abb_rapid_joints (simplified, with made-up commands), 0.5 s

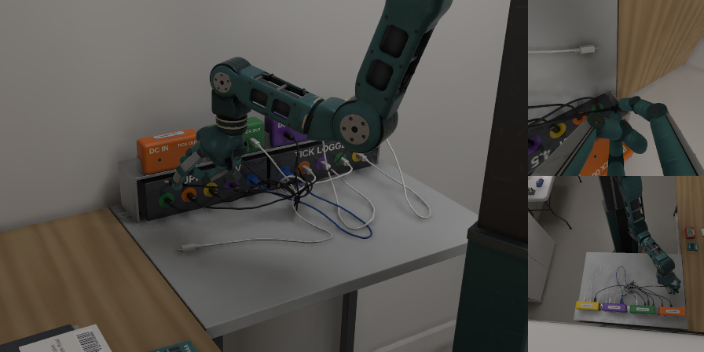R joints -9 10 94 1 -103 -22, 519 111 945, 57 35 -75, 64 39 66, 21, tips 0 29 105, 12 7 152, -11 6 151. Torso joints 826. Base. Camera -411 1004 1563, 57 -70 -43, -77 -63 0
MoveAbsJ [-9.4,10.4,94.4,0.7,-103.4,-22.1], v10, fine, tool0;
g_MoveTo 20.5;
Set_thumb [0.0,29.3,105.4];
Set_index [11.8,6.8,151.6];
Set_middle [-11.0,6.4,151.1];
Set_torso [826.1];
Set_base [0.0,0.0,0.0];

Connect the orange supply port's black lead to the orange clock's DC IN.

MoveAbsJ [-12.2,12.8,92.9,0.3,-104.6,-14.3], v40, fine, tool0;
g_MoveTo 5.8;
Set_thumb [0.0,29.2,105.5];
Set_index [-6.5,-3.8,139.7];
Set_middle [5.9,-3.3,140.7];
Set_base [0.1,0.0,0.0];
